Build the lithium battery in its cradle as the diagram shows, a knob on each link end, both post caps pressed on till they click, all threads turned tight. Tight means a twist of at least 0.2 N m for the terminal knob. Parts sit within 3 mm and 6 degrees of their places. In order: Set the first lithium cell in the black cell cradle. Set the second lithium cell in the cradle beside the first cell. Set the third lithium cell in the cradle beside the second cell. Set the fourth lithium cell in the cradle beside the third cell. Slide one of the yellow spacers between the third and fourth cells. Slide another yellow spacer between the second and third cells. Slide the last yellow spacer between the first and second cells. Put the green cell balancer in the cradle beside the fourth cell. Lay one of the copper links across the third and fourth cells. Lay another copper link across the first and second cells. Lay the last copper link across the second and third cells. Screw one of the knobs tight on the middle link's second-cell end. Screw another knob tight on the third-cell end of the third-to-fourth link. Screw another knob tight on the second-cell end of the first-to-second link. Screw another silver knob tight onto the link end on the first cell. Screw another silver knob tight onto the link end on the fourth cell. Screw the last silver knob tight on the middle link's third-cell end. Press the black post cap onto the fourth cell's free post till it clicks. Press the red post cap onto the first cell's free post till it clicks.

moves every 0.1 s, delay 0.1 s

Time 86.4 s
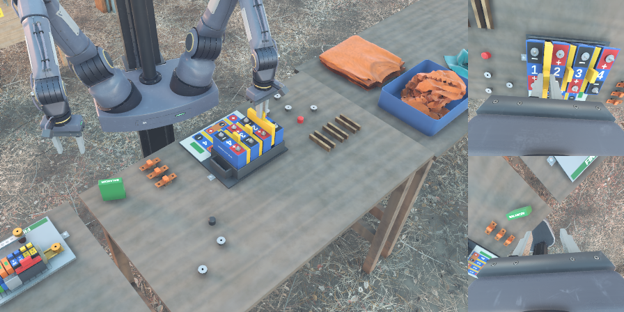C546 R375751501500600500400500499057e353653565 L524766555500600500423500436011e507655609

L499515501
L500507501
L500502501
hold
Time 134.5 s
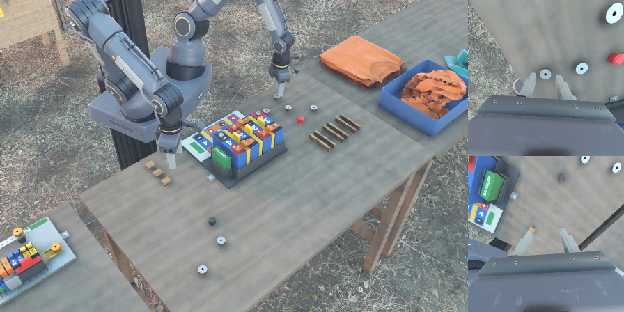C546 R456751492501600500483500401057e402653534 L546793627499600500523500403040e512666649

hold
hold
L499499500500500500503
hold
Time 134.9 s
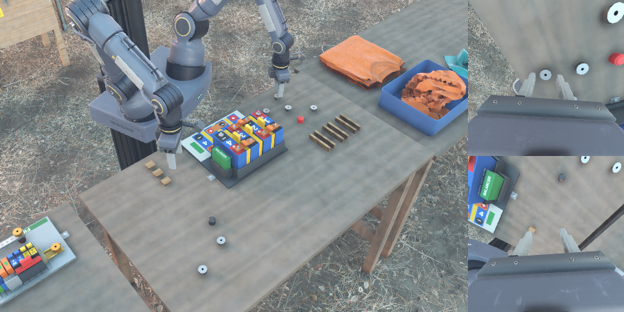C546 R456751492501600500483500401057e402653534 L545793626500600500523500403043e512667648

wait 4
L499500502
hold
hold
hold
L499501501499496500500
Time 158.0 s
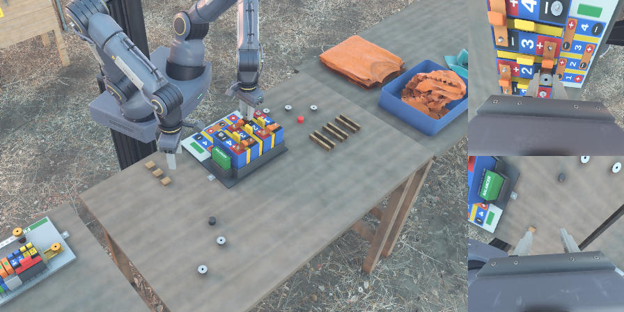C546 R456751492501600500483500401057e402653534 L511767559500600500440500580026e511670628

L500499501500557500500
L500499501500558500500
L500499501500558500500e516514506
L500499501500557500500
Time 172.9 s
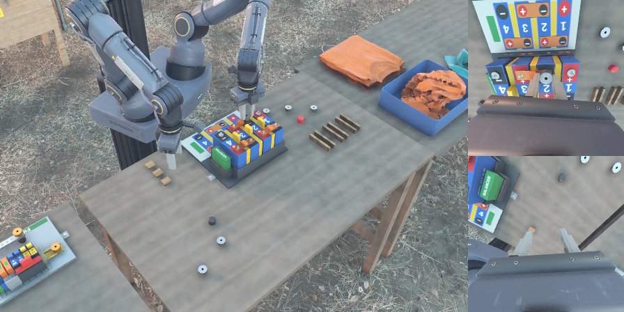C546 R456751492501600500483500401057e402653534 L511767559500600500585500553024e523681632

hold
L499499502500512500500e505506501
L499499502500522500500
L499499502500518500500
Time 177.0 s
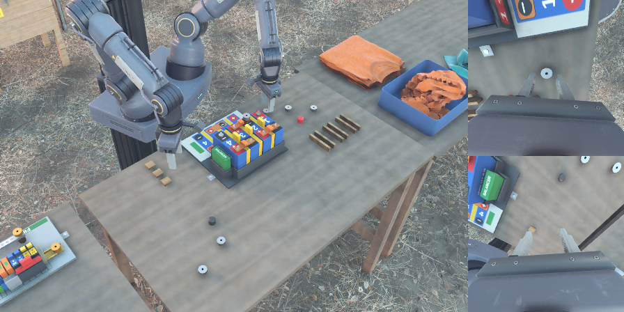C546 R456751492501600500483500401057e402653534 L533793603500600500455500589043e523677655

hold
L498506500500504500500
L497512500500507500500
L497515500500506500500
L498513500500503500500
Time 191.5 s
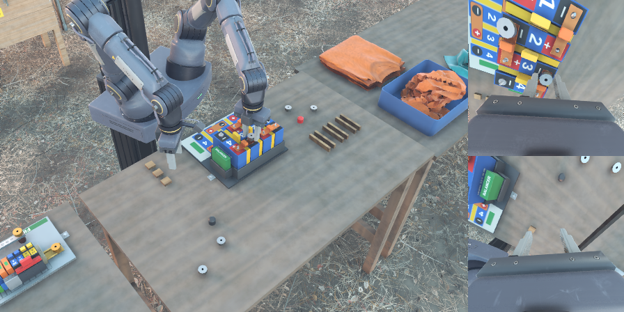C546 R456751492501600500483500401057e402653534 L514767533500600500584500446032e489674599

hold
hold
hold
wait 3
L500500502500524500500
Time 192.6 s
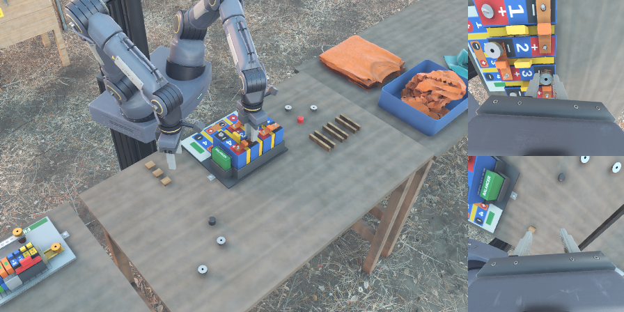C546 R456751492501600500483500401057e402653534 L514767533500600500536500407026e495675602

L500500502500559500500
L500500501500557500500e517508506
L500499501500558500500
L500499501500557500500
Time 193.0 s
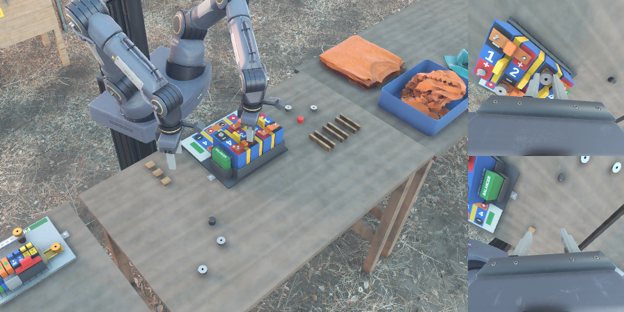C546 R456751492501600500483500401057e402653534 L514767533500600500464500407026e500677604

L500499501500558500500
L500499501500557500500
L500499501500557500500
L500499501500559500500
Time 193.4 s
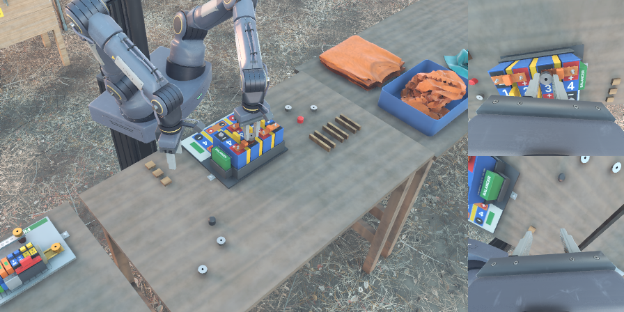C546 R456751492501600500483500401057e402653534 L514767533500600500407500463026e505680606

L499499501500559500500
L499499501500558500500e514511504
L499499501500558500500
L499499501500557500500
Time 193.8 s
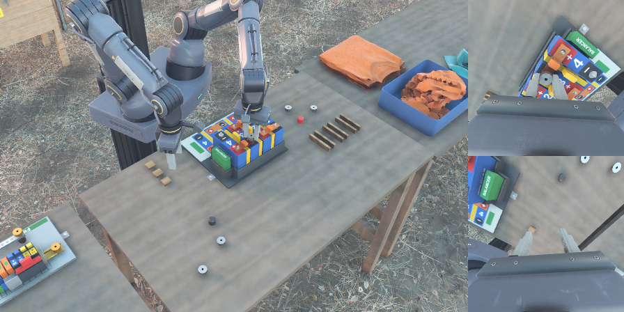C546 R456751492501600500483500401057e402653534 L514767533500600501411500546026e511684607

L499499501500557501500
L499499501500558501500
L499499501500557500500
L499499501500559500500
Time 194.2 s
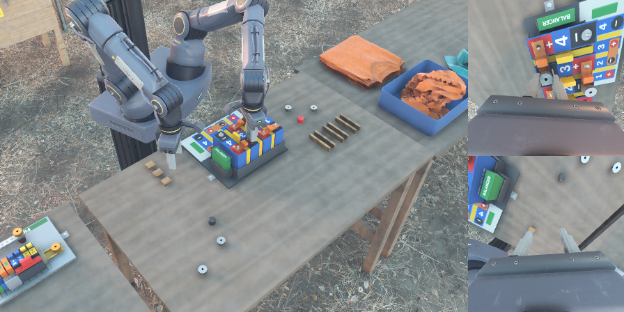C546 R456751492501600500483500401057e402653534 L515767533500600500473500596026e515687609

L499499501500557501500e511514502
L499499502500558501500
L499499502500557500500
L499499502500547500500
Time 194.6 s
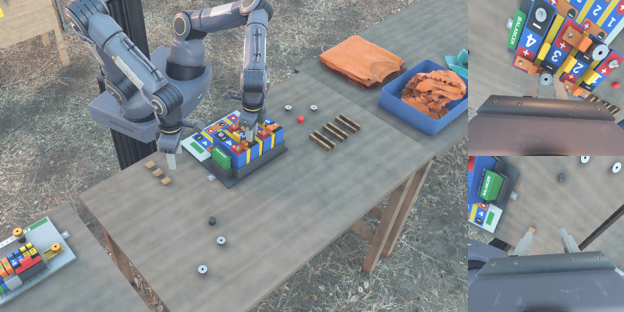C546 R456751492501600500483500401057e402653534 L515767533500600500553500585026e519692610

L499499502500534500510
L499499502500519500506
hold
hold
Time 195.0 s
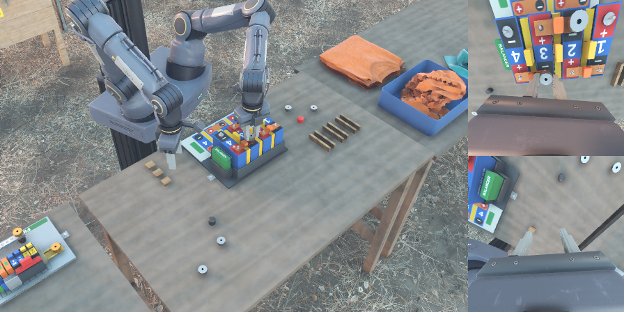C546 R456751492501600500483500401057e402653534 L514767533500600500588500547026e520694610

L499499502500500500500
hold
hold
hold
L500499501500477500500
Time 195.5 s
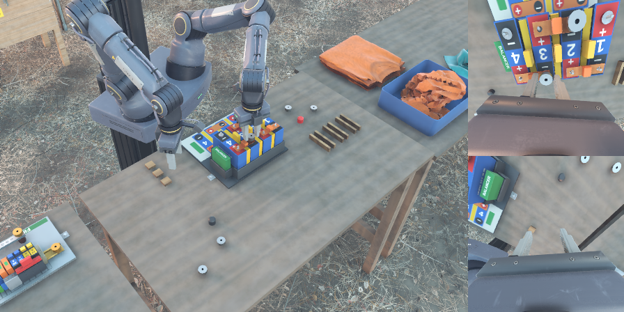C546 R456751492501600500483500401057e402653534 L514767533500600500589500546032e520694610

L500499501500453500500e496496498
L499499501500444500500
L500499502500443500500
L500499501499441500500
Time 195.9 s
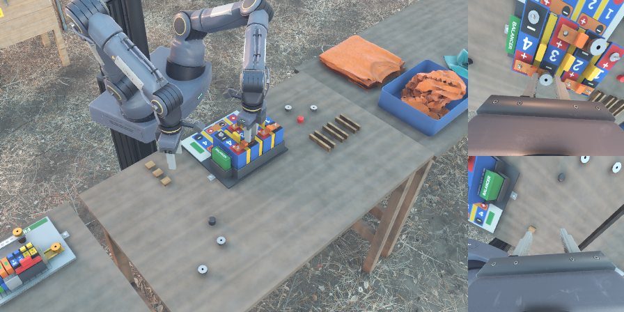C546 R456751492501600500483500401057e402653534 L514767533500600501545500589032e519692609

L499499501499442500500
L499499502500441500500
L500499502500443500500
L500499501500442500500e492493496
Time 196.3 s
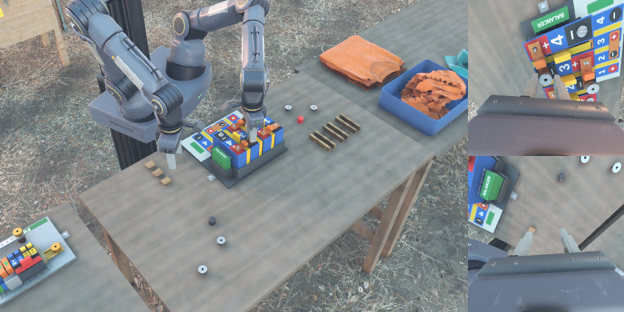C546 R456751492501600500483500401057e402653534 L514767533500600500463500593032e515687609

L500499501500443500500
L500499501500442500500
L499499502500443500500
L499499502500442500500
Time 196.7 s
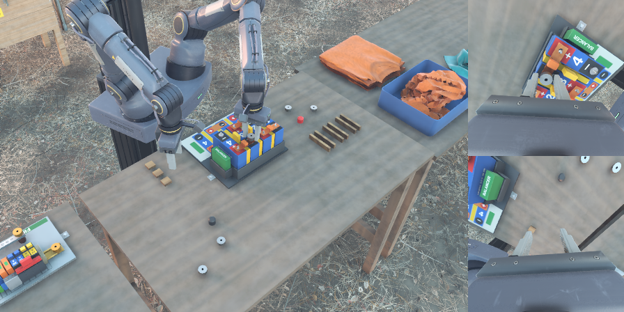C546 R456751492501600500483500401057e402653534 L514767533500600500406500535032e511684607

L500499501500442500500
L500499501500442500500
L500499501500442500500e489495496
L499499502500443500500
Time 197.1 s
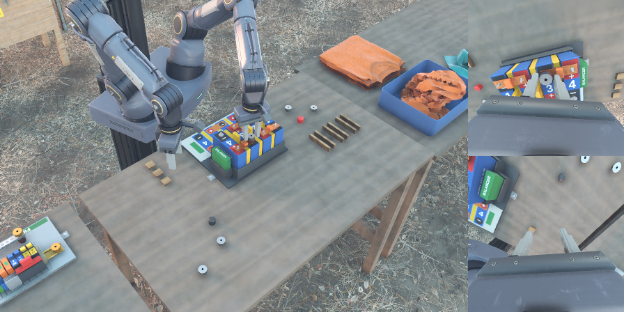C546 R456751492501600500483500401057e402653534 L514767533500600500411500454032e505680605

L499499502500442500500
L499499501500443500500
L500499501500443500500
L500499502500442499500
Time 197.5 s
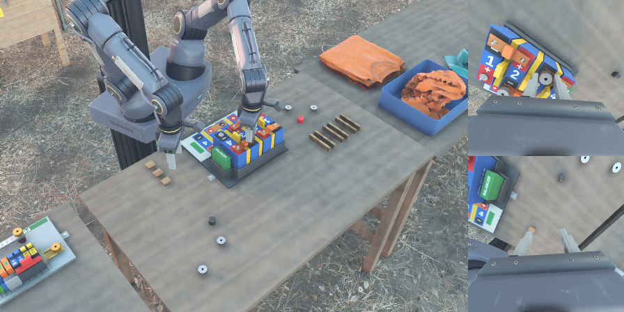C546 R456751492501600500483500401057e402653534 L514767533500600500474500403032e500677603

L500499502500441499500
L499499501499443500500e488497494
L500500501499444500500
L500500502500454500500
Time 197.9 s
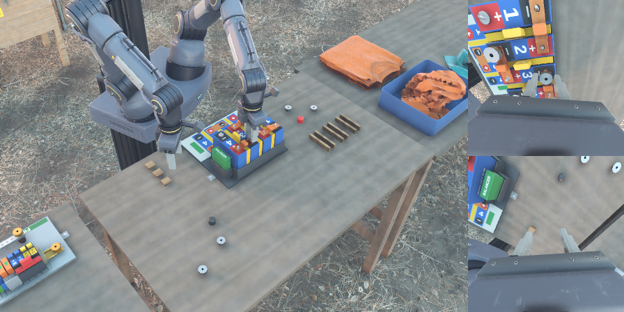C546 R456751492501600500483500401057e402653534 L514767533500600500555500417032e493675601

L499499502500467500500
L499499501500482500500
L500499501500493500500
hold
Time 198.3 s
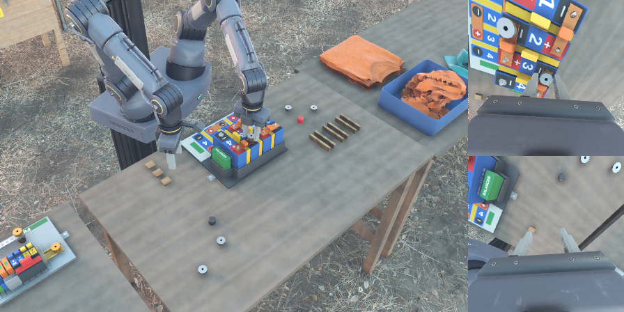C546 R456751492501600500483500401057e402653534 L514767533500600500584500446032e490674599

L500499502500500500468
hold
hold
hold
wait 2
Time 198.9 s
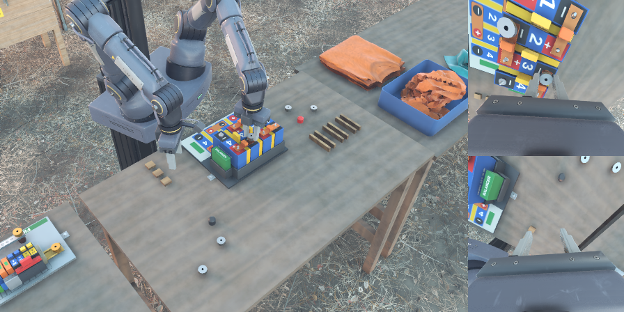C546 R456751492501600500483500401057e402653534 L514767533500600500584500446026e490674599

hold
hold
L499499501500524500500
L499499501500547500500
L499499501500558500500
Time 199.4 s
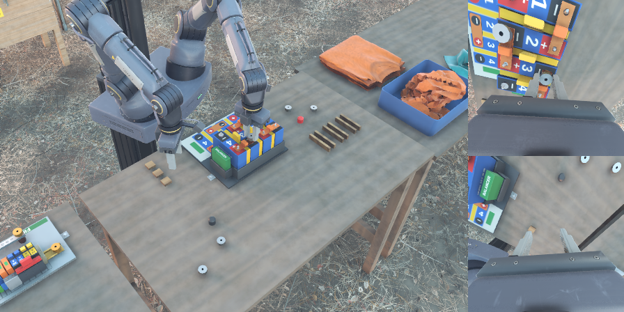C546 R456751492501600500483500401057e402653534 L514767533500600501570500429026e490675600

L499499501499557500500
L499499501500557500500
L499499501500558501500e519507507
L499499501500558501500
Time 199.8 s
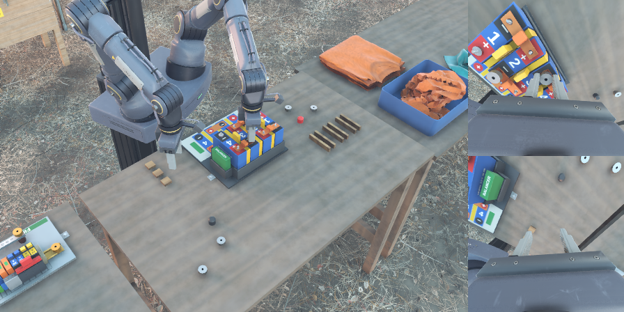C546 R456751492501600500483500401057e402653534 L514767533501600500496501400026e496676602

L499499502500559501500
L499499502500558500500
L499499502500557500500
L499499502500558500500
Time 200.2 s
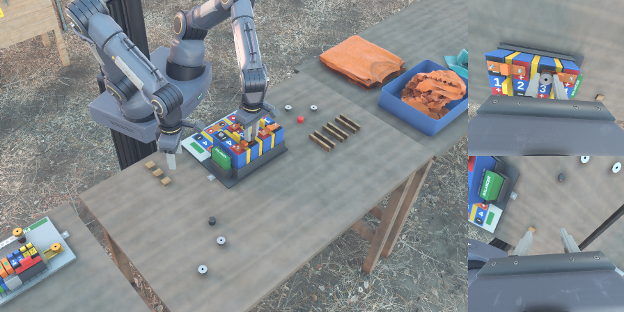C546 R456751492501600500483500401057e402653534 L514767533500600500422500437026e503678605

L499499502500557500500
L499499502500558500500
L499499502500557500500e515512503
L499499502501558500500
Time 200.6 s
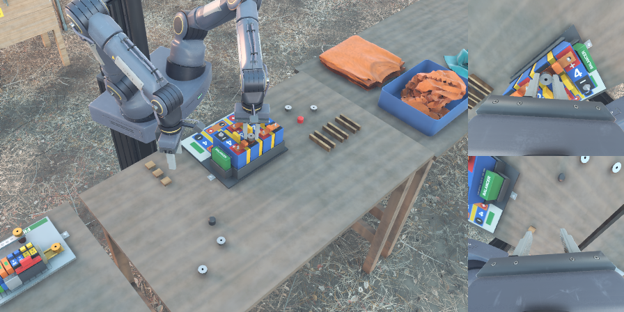C546 R456751492501600500483500401057e402653534 L514767533500600500401500515026e508681607

L500499502501558500500
L500499502500557500500
L500499502500558501500
L499499501500559501500
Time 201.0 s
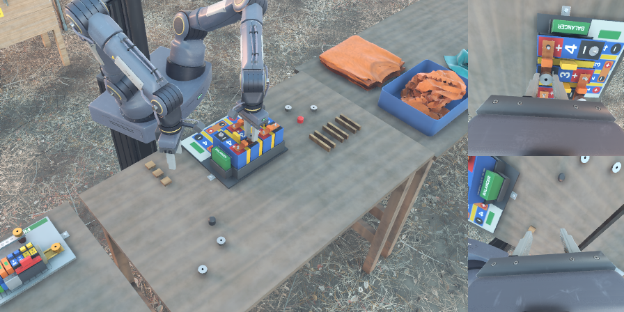C546 R455751492501600500483500401057e402653534 L514767533501600500445500583026e513686608

L499499501500559500500
L499499501500558500500
L499499501500559500500e510513501
L499499502500558500500
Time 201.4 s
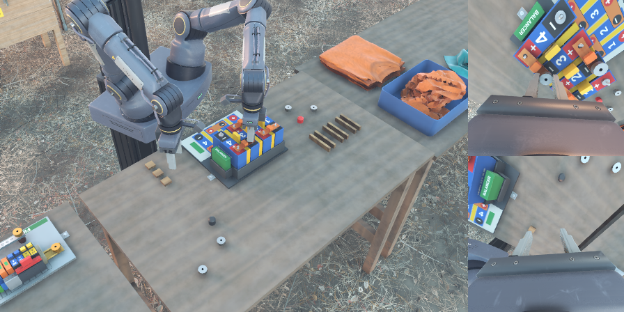C546 R456751492501600500483500401057e402653534 L514767533500600500526500597026e517689609

L500499502500555500500
L500499502500546500500
L499499501500534500510
L499499501500519500506
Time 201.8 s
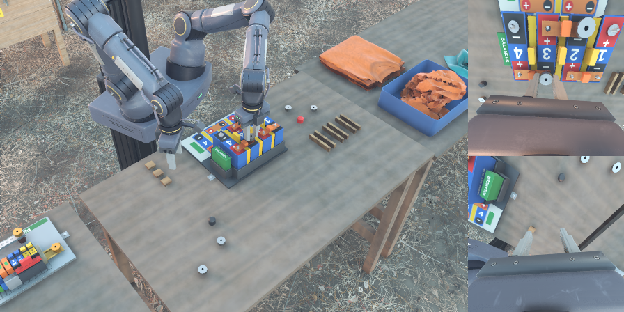C546 R456751492501600500483500401057e402653534 L514767533500600500583500555026e520694610

hold
hold
hold
L500499502
hold
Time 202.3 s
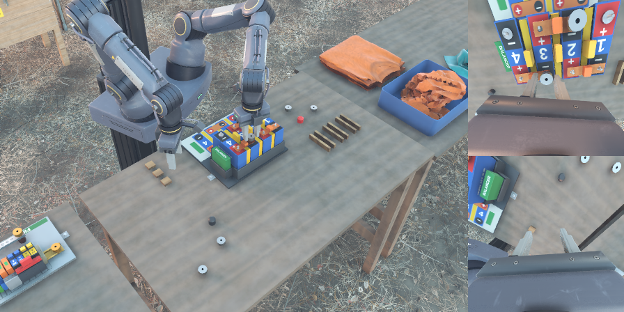C546 R456751492501600500483500401057e402653534 L514767533500600500589500546032e520694610

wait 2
L500499501500477500500e499500498
L500499501500453500500
L499499501500442500500
L499499502500443500500
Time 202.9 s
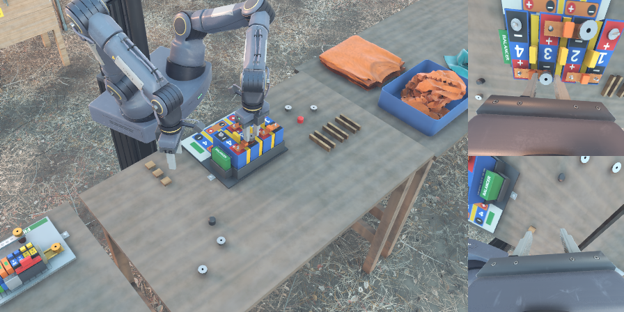C546 R456751492501600500483500401057e402653534 L514767533500600500570500572032e520693610

L500499502500443500500
L500499502500443500500
L500499501500442500500e493493497
L499499501500442500500
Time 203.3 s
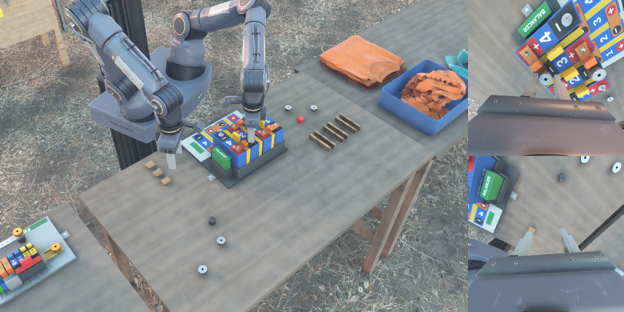C546 R456751492501600500483500401057e402653534 L514767533500600500494500600032e516688609

L500500501500442499500
L499499501500442499500
L500499502500443500500
L500499502499442500500
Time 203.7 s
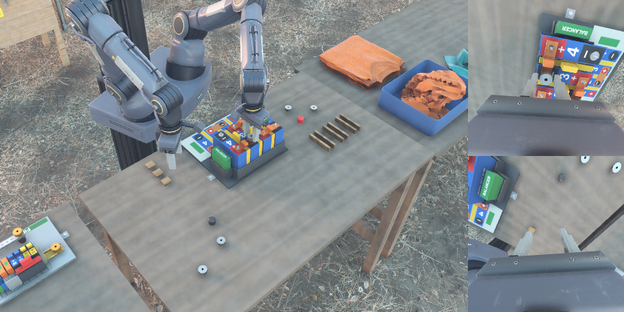C546 R456751492501600500483500401057e402653534 L514767533500600500416500554032e511684607

L500499502500441500500e491493497
L499499501500442500500
L499499501500442500500
L499499501500443500500
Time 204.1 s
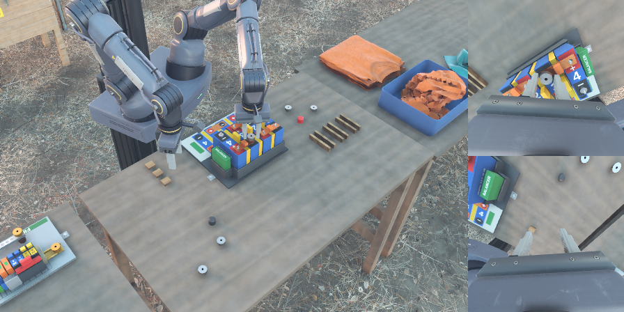C546 R456751492501600500483500401057e402653534 L514767533500600500401500483032e507681606

L500499501500443500500
L500499502500442500500
L500499502499441499500
L500499501499443499500
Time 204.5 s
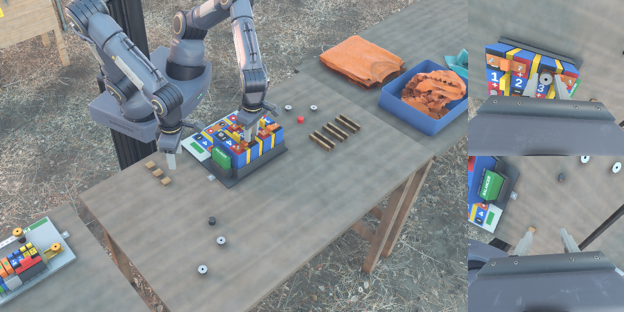C546 R456751492501600500483500401057e402653534 L514767533500600501447500415032e501678604

L499499501500442500500e488497495
L499499501500443500500
L500500502500443500500
L500499501499444500500
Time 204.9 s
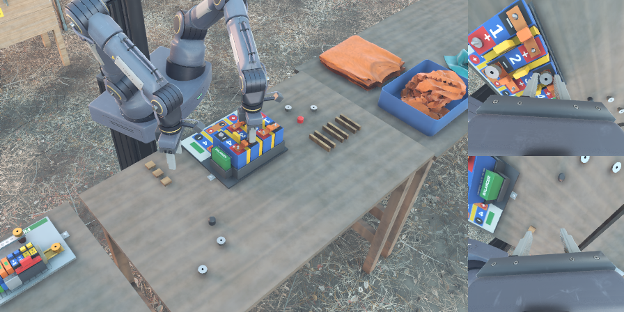C546 R456751492501600500483500401057e402653534 L514767533500600501527501404032e496676602

L499499501499453500500
L499499502500466500500
L500499502500481500500
hold
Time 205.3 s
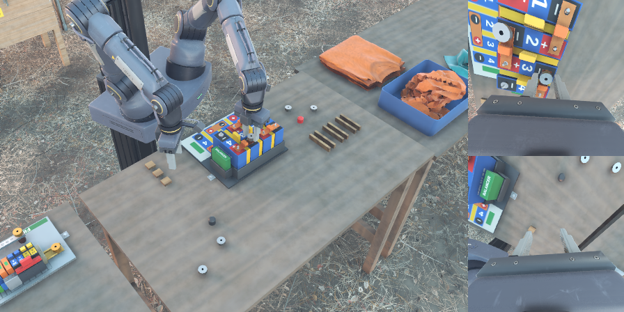C546 R456751492501600500483500401057e402653534 L514767533500600500581500442032e490674600

hold
L499500502500501500468
hold
L500499501500500500500
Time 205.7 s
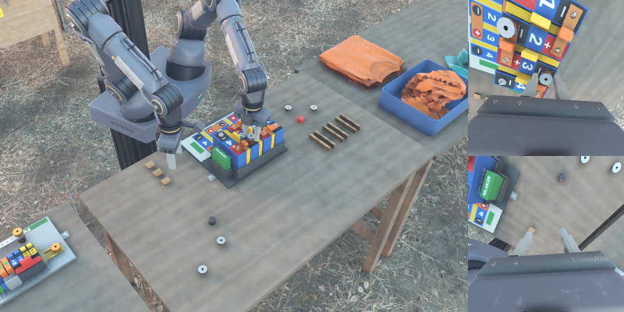C546 R456751492501600500483500401057e402653534 L514767533500600500584500446032e490674599

L500499501
hold
hold
L499499501500523500500
L499499501500547500500
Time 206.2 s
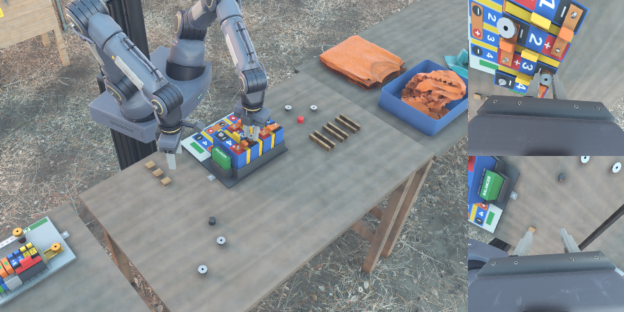C546 R456751492501600500483500401057e402653534 L514767533500600500584500446024e490674599

L499499501500557500500
L499499501500557500500
L499499501500559500500e519506507
L499499501500559501500
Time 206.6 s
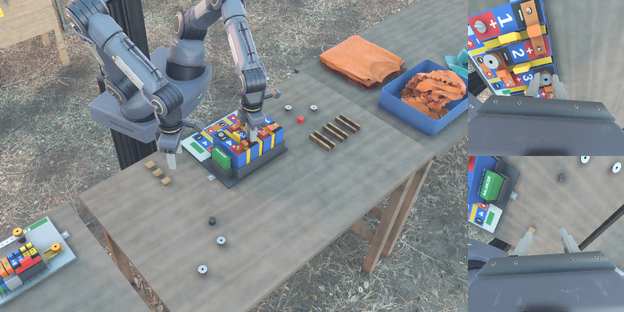C546 R456751492501600500483500401057e402653534 L514767533501600500527500404024e495675602

L499499502500558501500
L499499502500557500500
L499499502500557500500
L499499502500557500500
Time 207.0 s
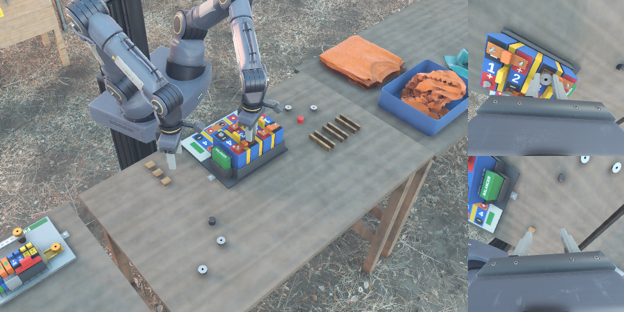C546 R456751492501600500483500401057e402653534 L514767533501600500445500416024e502678604

L499499502500559500500
L499499502501558500500
L500499502501558500500
L500499502501558500500e514512503
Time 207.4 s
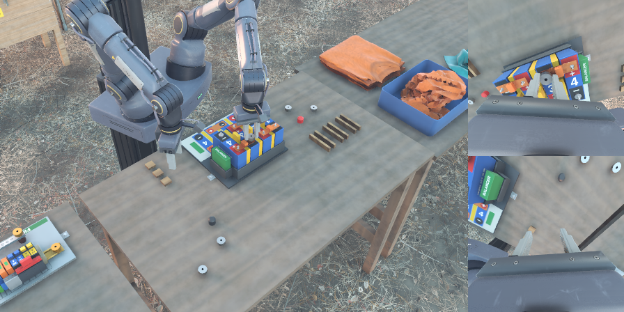C546 R456751492501600500483500401057e402653534 L514767533500600500401500484024e507681606

L500499502500557500500
L500498502500557500500
L499498501500557500500
L499498501500557500500
